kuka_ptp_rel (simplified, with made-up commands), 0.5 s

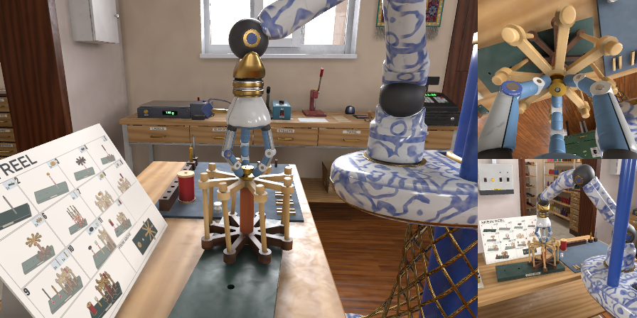R joints -67 34 -46 100 27 58 152, 449 252 194, 0 -1 -100, -77 -64 1, 23, tips 0 -20 146, 18 9 147, -18 9 146. Torso joints 582. Base. Camera 419 904 405, 7 -96 -28, -100 -7 0

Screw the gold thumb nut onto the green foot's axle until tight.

PTP_REL {A1 7.63, A2 -3.69, A3 11.14, A4 0.27, A5 -7.64, A6 -2.62, A7 -40.34}
GRIP(31.7)
SET_thumb({thumb_x 0.0, thumb_y -4.8, thumb_z -0.3})
SET_index({index_x 3.9, index_y 1.8, index_z -0.3})
SET_middle({middle_x -3.9, middle_y 2.4, middle_z 0.1})
